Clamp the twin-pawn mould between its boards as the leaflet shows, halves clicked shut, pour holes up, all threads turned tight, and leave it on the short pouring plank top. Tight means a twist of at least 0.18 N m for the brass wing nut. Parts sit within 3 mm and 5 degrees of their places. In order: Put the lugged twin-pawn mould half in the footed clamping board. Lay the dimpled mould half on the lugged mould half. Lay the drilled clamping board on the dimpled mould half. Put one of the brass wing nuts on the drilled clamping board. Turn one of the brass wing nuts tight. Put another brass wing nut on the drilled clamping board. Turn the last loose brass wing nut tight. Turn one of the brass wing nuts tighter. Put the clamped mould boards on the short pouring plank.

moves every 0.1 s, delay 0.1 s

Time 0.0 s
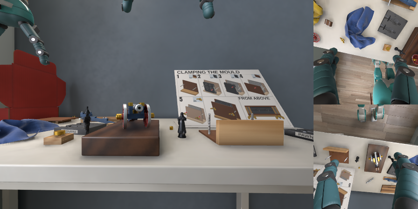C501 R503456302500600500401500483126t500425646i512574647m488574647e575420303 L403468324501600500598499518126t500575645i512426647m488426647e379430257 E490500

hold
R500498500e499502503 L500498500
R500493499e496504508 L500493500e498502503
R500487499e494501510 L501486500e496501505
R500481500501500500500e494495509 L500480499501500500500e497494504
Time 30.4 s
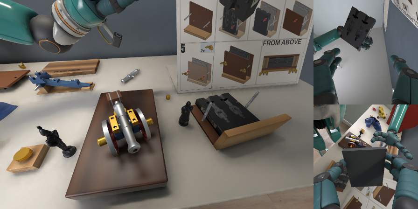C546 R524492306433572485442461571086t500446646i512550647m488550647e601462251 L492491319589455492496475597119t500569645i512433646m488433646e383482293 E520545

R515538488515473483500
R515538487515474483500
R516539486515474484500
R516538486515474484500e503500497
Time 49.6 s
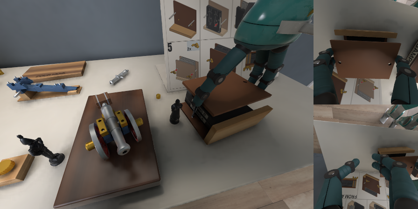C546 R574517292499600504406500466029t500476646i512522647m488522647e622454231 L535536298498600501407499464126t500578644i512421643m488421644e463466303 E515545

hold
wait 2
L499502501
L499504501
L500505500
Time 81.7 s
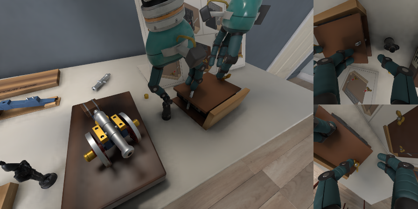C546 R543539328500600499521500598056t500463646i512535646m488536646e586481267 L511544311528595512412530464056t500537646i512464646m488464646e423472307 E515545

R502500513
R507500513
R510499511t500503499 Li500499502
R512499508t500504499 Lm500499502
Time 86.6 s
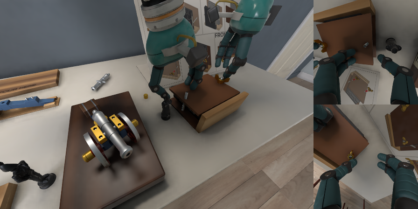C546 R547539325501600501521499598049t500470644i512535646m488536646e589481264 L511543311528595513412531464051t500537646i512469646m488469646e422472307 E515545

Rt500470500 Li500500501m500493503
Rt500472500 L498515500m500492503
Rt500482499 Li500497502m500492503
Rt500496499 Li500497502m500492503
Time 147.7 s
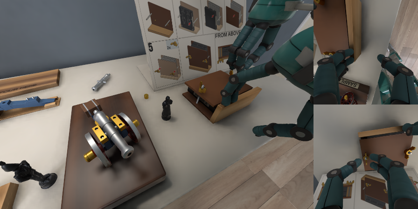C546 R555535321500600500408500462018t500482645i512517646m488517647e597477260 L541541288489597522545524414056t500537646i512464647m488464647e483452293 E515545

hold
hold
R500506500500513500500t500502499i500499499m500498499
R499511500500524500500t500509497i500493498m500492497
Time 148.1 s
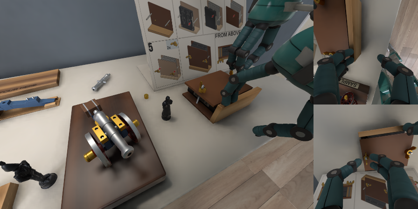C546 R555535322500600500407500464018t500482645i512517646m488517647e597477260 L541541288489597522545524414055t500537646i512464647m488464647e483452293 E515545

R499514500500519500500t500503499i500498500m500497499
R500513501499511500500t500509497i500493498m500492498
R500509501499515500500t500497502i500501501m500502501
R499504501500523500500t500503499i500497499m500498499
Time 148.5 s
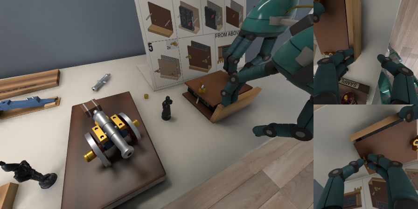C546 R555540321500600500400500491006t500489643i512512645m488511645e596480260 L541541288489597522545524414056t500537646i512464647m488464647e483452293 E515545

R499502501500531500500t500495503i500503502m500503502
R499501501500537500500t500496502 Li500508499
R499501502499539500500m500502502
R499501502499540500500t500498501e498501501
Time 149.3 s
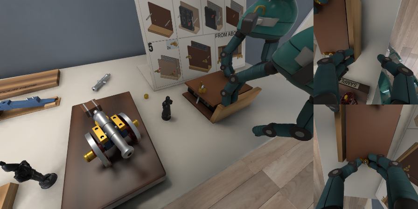C546 R553540322500600500443500582016t500482647i512514647m488516648e595483260 L541541288489597522545524414055t500537646i512464646m488464646e483452293 E515545

R500501502500526500500t500502499
R500501502500525500500m500498499
R501501502500525500500t500502499
R501501502500526500500m500497499 Li500508500m500499502
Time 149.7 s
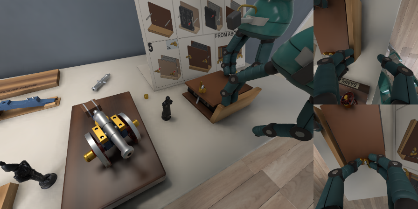C546 R553540322500600500480500598015t500483646i512514647m488516647e594485260 L541541288489597522545524414055t500537646i512464646m488464646e483452293 E515545

R500501502499526500500t500503499m500497499
R500501503499525500500
R501501503500525500500m500496498
R501501502500525500500
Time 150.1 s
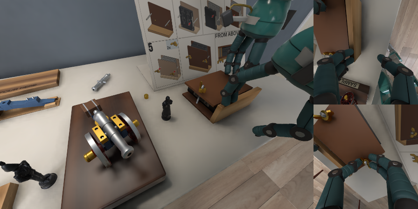C546 R553540323500600500518500598015t500483646i512514647m488516647e593487260 L541541288489597522545524414055t500537646i512464646m488464646e483452293 E515545

R501501502500525500500t500503499e499500501
R501501502499526499500m500496499
R501501502499526500500t500503499
R501501502500525500500
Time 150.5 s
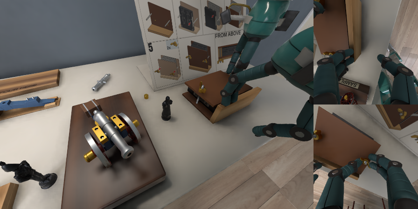C546 R553540323500600500554500584014t500484646i512514647m488516647e592487260 L541541288489597522545524414055t500537646i512464646m488464646e483452292 E515545

R501501502500525500500t500504499 Li500509500m500498502
R501501502500526500500
R500501501500498500500m500492498 L499512500
Rt500508498m500488497
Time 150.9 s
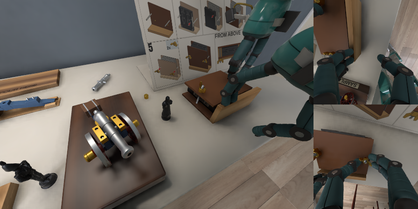C546 R554540323500600500578500563020t500481647i512514647m488521648e592489260 L541541288489597522545524414056t500537646i512463647m488464646e483452293 E515545

Rt500508497m500487496 Lm500499502
R499501502m500487496
Rt500508497m500486495
Rm500485495
R499500502500503500500t500508497m500484495 L499512501
R499500502500506500500t500509497m500483494 Li500510500
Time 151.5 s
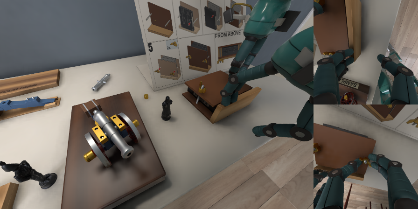C546 R554540323500600500570500571018t500482646i512514647m488520648e592489260 L541541288489597522545524414056t500537646i512463647m488464646e483452293 E515545

R499500502500508501500m500482494 L499513501
R499500503500509501500t500510496m500481493
R499500503500507500500m500480493
Rt500512496m500479492
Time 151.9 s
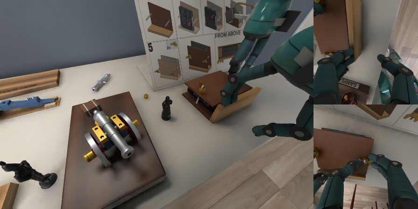C546 R554540323500600500578500563019t500481646i512514647m488520648e592489260 L541541288489597522545524414055t500537646i512464647m488464646e482452293 E515545

Rm500478492
Rt500513495m500477491
Rt500510495i500503500m500480491 L499512500t500503500i500508500m500496502
R497500503500493501500t500501496i500512500m500489493 L499500500t500509500i500501500m500489502
R496500504500484501500t500491497i500520500m500499494 L499485500t500508500i500499501m500487502
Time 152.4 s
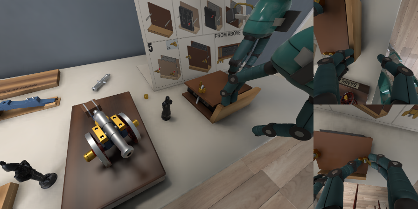C546 R554540323501600500579500561019t500481646i512515647m488519648e592489260 L541541288489597522545524414056t500537646i512464647m488464647e483452293 E515545

R496494502500479501500t500475500i500525500m500516499 L496473490496501498500i500496500m500491500
R496488500501476501500t500466502i500528500m500530503 L491471474i500492500m500499499
R497483498501472501500t500466502i500528500m500540503 L488483463i500493499m500503498
R497482497500468501500t500467501i500529499m500543503 L488495459
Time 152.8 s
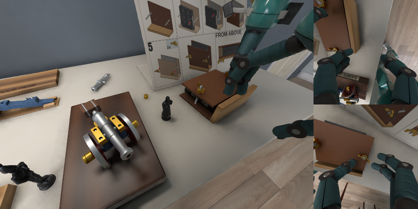C546 R553537324499600501559500581052t500463645i512539647m488525644e592487261 L539531282491598518544520413070t500545646i512461647m488453648e479445293 E515545

R497487497500463501500t500475501i500522500m500537501 L490500465
R496496496500459501500i500517499e503491500 L493500474
R495502495500457501500t500493500 L495501486i500499500
R495502496500457502500t500496499 L498501495
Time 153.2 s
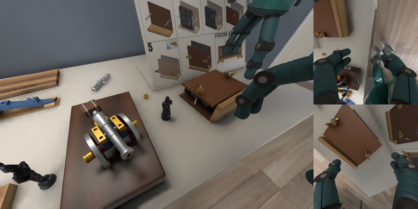C546 R551531322498600500508500600125t500429646i512570647m488572647e593482261 L535529267491598518544520413071t500545646i512457646m488456647e481442291 E515545

R495503496500457502500
R495502497500458501500 L500501500499500500500
R495502497500463501500 L500501500
R496502497500469501500
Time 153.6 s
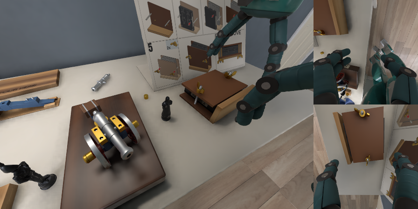C546 R549532321497600499447499585126t500425645i512574647m488574647e593481261 L534529266491598518544520412071t500545646i512456646m488456647e481442291 E515545

R497503496500470501500
R497502497500468501500
R496502497501463502500
R494501496501459502500e500495501
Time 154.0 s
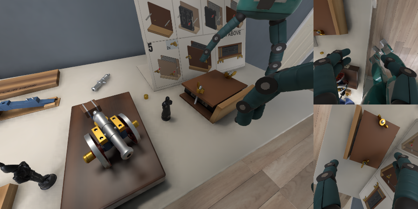C546 R547532319496600497414498550126t500424645i512574647m488574647e593481261 L534530266491598517544519412071t500545646i512456646m488456647e481442291 E515545

R495502495500457501500e499494502
R495501496500457501500
R494502496500458502500
R495502496501459501500
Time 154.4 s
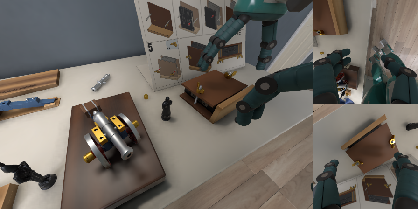C546 R545533318497600495401496489126t500424645i512574647m488574647e593479262 L534530266491598517544519412071t500545646i512456646m488456647e481443291 E515545

R496502497501464501500
R496501497500470501500
R496501497500470501500
R496501497500466501500
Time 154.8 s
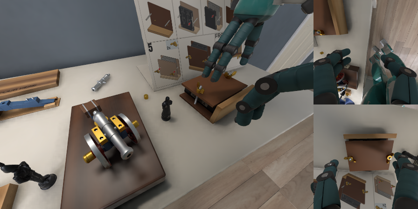C546 R543533316498600495421495440126t500424645i512574647m488574647e592479263 L534530266491598517544519412071t500545646i512456646m488456647e481442291 E515545

R495501497500462501500
R495501496501459501500
R495501495501457502500
R495501496500457502500e500495501
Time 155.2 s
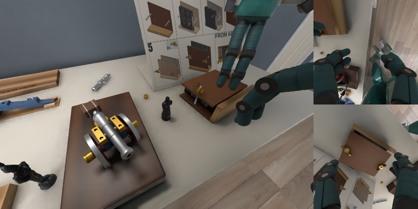C546 R541533315500600494465495406126t500424645i512574647m488574647e591478263 L534530266491598517544519412071t500545646i512456646m488456647e481443291 E515545

R495501496500459501500e499494502
R495501496500462501500
R496501497500470501500
R497501498500478501500
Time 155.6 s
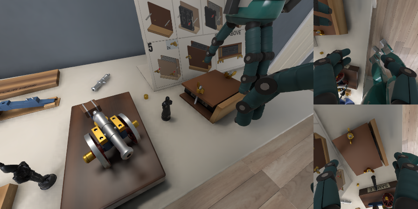C546 R539533313501600495526495403126t500424645i512574647m488574647e591476264 L534530266491598517544519412071t500545646i512456646m488456647e481443291 E515545

R499501499500488501500
hold
R500500500500499500500
hold
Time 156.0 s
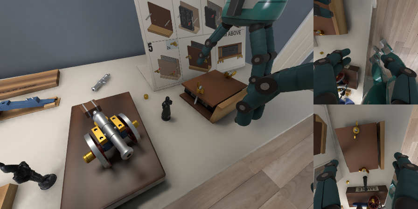C546 R538534312501600495545495411126t500424645i512574647m488574647e591476264 L534530266491598517544519412071t500545646i512456646m488456647e481442291 E515545

hold
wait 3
R500500499
hold
R500501499
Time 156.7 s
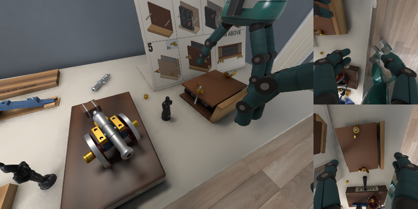C546 R538534312502600495546495411126t500424645i512574647m488574647e591476264 L534530266491598517544519412071t500545646i512456646m488456647e481443291 E515545

hold
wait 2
Rt500497499i500503499m500503499
Rt500489493i500512494m500512494
Rt500480486i500521487m500521487
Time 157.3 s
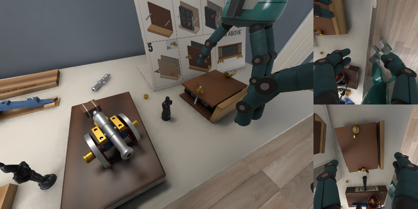C546 R538534312502600495546495411126t500423645i512575646m488575646e591476264 L534530266491598517544519412071t500545646i512456646m488456647e481443291 E515545

Rt500478483i500524484m500524484
Rt500483486i500519487m500519487
hold
hold
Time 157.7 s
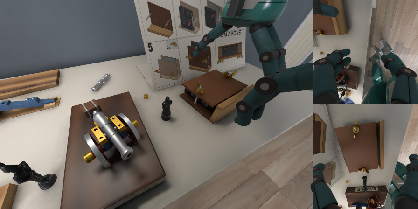C546 R538534312502600495546495411126t500400628i512600631m488600631e591476264 L534530266491598517544519412071t500545646i512456646m488456647e481443291 E515545

hold
R497509501500497500500t500502502i500497502m500497502
R495519502500495499500t500505504i500494503m500494503
R495524502500495499500t500505504i500494503m500494503
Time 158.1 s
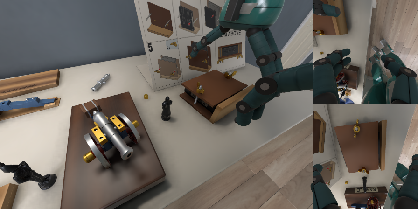C546 R537536312502600495548495413126t500399627i512601630m488601630e591477264 L534530266491598517544519412071t500545646i512456646m488456647e481443291 E515545

R497523501501496500500t500505504
R499519500t500504504i500495503m500495503
R500514499500499500500t500504503i500495503m500494503
R500507500t500504503i500495503m500495503
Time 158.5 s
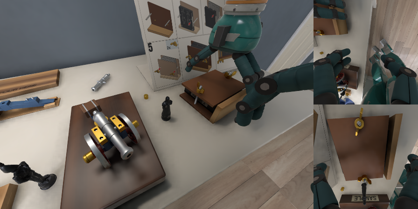C546 R536545313502600496552495415126t500405632i512595633m488594633e589482264 L534530266491598517544519412071t500545646i512456646m488456647e481443291 E515545

R500503500t500505504i500496503m500495503
Rt500503503i500496503m500496504
Rt500503503i500494504m500496503
Rt500505503i500494504m500495503
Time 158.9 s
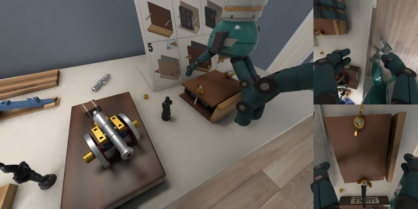C546 R536547313503600496553495415126t500409635i512589637m488589637e588483264 L534530266491598517544519412071t500545646i512456646m488456647e481442291 E515545

Rt500506504i500494504m500494504
Ri500495503
Ri500495504m500496503
Rt500503502i500495503m500495503
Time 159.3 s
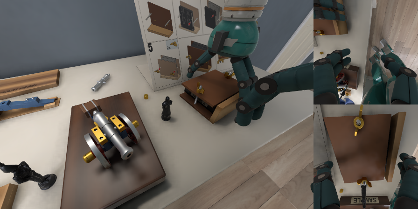C546 R536547313503600496553495415126t500415639i512583641m488583641e588483264 L534530266491598517544519412071t500545646i512456646m488456647e481443291 E515545

Rt500504502i500495503m500495503
Rt500504503i500494504m500495503
Rt500503502i500495503m500495503
Rt500503502i500494502m500495502
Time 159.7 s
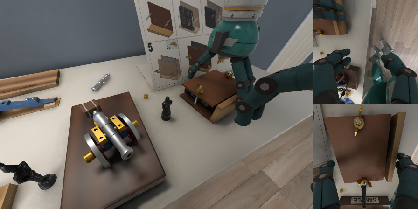C546 R536547313503600496553495415126t500419642i512577645m488578644e588483264 L534530266491598517544519412071t500545646i512456646m488456647e481443291 E515545

Rt500504503i500492501m500495502
Rt500504502m500495501
Rt500505502i500501500m500494500
Rt500506501m500494500
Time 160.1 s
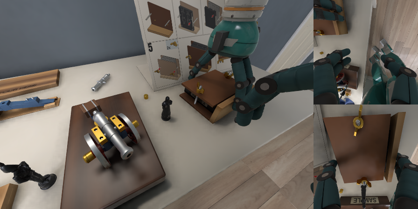C546 R536547312503600496553495415126t500423645i512571646m488572646e588483264 L534530266491598517544519412071t500545646i512456646m488456647e481443291 E515545

Rm500501500
Rt500506500
Rt500509504i500491503m500489503
Rt500523506i500479505m500475505
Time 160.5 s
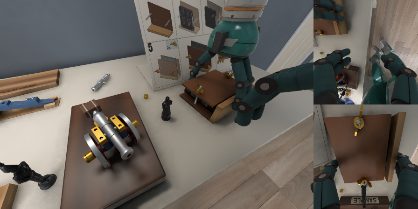C546 R536547313503600496553495415126t500428645i512574646m488573646e588483264 L534530266491598517544519412071t500545646i512456646m488456647e481443291 E515545

Rt500538506i500467506m500463504
Rt500544504i500467505m500462503
Rt500545503
hold
hold
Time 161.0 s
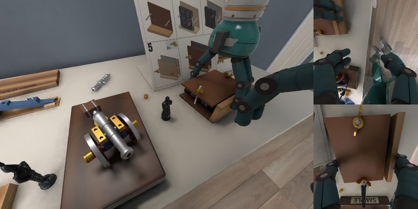C546 R536547312502600496553496415122t500429646i512568648m488568647e589483264 L534530266491598517544519412071t500545646i512456646m488456647e481443291 E515545

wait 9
Rm500463503
hold
hold
hold
L492496506498498498500
L483490513495496495500
Ri500470504 L474484520492494493500
L467480525490493491500
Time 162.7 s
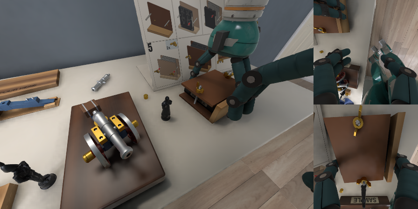C546 R536547313502600496553496415122t500429646i512568648m488568647e588483264 L531528269494599514547515413071t500545646i512456646m488456647e474441295 E515545

L464479528489492490500
R500498501 L463478529489491490500
R499489500 L463478529489491490500e422499506
R497476500500499500500 L463478529489491489500e423500498
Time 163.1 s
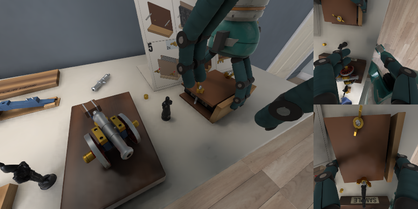C546 R536546312502600496553496415122t500429646i512568647m488568646e589483264 L516519280508600499558494419071t500545646i512456646m488456647e444440304 E515545

R490462499503497503500 L462477529489491489500
R481457496505495505500 L462478529489491490500
R469460494508492509500 L463478529489491490500
R461467492510490512500 L463479530489491490500
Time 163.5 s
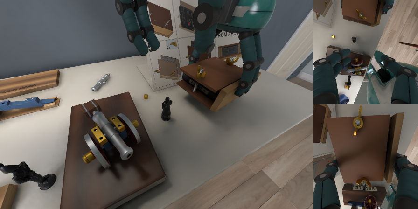C546 R532533312498600500556501417122t500429646i512568647m488568646e590477264 L500509293526595485565471430071t500545646i512456646m488456647e411441301 E515545

R457472492511489513500 L462480530489491490500
R456472492512488513500 L462479529490491490500
R455473492513488513500 L462479529489491490500
R456474492513489513500 L463480529489491490500e474502480
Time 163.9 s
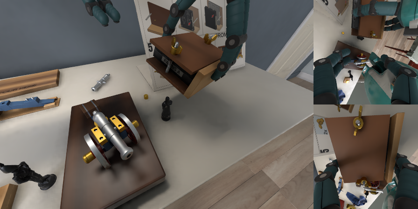C546 R513520309478597514566525430122t500429646i512568647m488568646e590476265 L483499305543587475567450445071t500545646i512456646m488456647e389445291 E515545

R456474492512488514500 L466482527490492491500e480501483
R456474492512488514500 L469483524491493492500e486503488
R459475493511489513500 L476487519493494493500e491502492
R463478493510490512500m500462503 L483492513495496495500
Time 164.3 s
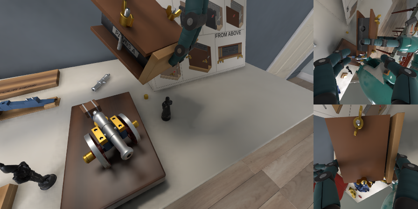C546 R493509306456586526570551449122t500429646i512569647m488568646e586478266 L468490317559575469564434462071t500545646i512456646m488456647e380446284 E515545

R471481495509492509500 L491495507498498498500
R480487496506495507500
R490492498503497504500
hold
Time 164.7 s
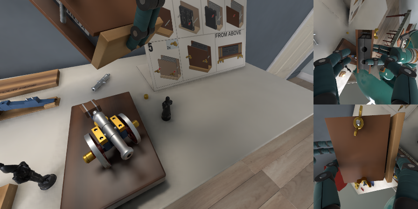C546 R479502304442576530567566464122t500429646i512569647m488568646e582480268 L464487320563570468562429468071t500545646i512456646m488456647e379446282 E515545

hold
hold
hold
hold
hold
hold
hold
hold
Rm500461503
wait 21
Ri500470504
hold
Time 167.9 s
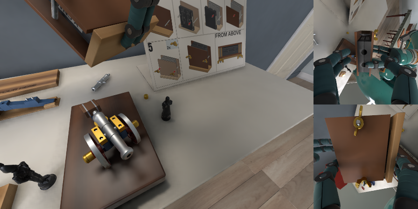C546 R479501304441575530566566466122t500429646i512569647m488568646e581480268 L464488320563571468563429468071t500545646i512456646m488456647e379446283 E515545

Rm500460503
Ri500470505
hold
hold
Rt500543503
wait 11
L504507496498499499500t500495500i500505500m500505500
L509515493497498499500
L511517492498499499500i500505500m500505500
L512515492t500495500i500505500m500505500
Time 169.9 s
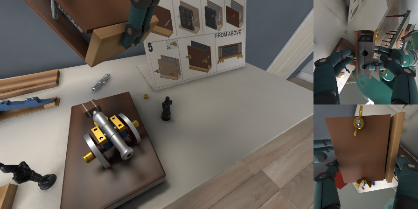C546 R479501304441575530566566466122t500429646i512569647m488568646e581480268 L466491319564569467563428470065t500542646i512459646m488459647e379447283 E515545

L511512493t500495500i500505500m500505500
L508509495t500495500i500505500m500505500
L504505498t500495500i500505500m500505500
Lt500495500i500505500m500505500
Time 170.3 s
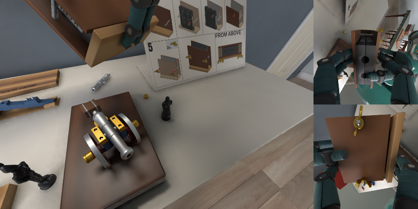C546 R479501304441575530566566466122t500429646i512569647m488568646e581480268 L470496316564569467562427470055t500536646i512464647m488464647e379449284 E515545

Lt500495500i500505500m500505500
Lt500494500i500505500m500505500
Lt500494500i500501500m500501500
Lt500496499i500503500m500503500
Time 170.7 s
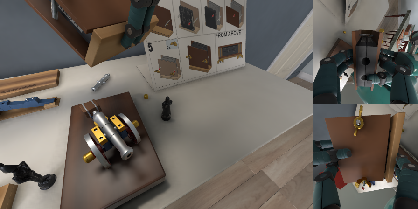C546 R479501304441575530566566466122t500429646i512569647m488568646e581480268 L470497316564569467562427470045t500531646i512469647m488469647e379450284 E515545

Rm500459503 Lt500486496i500511498m500511498
Lt500475490i500520494m500520494
Lt500468487i500526492m500526492
Lt500469487i500525492m500525492
Lt500468487i500526492m500526492
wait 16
Ri500471505
hold
hold
hold
hold
hold
hold
hold
hold
hold
hold
Rm500458503
hold
hold
hold
hold
hold
hold
E512493
Lt500469487i500527491m500527491 E538480
E570465
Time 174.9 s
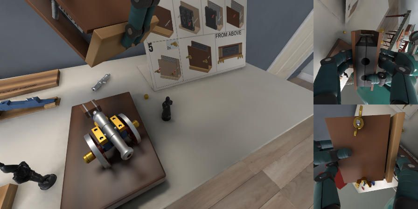C545 R479501304441575530566566465122t500429646i512569647m488568646e582480267 L471497316564569466562428470041t500529645i512470646m488470646e380450285 E516545

Rt500542504 E593453
E598451
E581460
E550475
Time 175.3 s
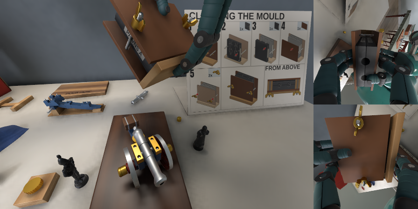C536 R504505305454575548551566445122t500429646i512569647m488568646e589484236 L501500319549569447548428451041t500529645i512470646m488470646e404453320 E535535

hold
hold
L500499499499499500500
hold
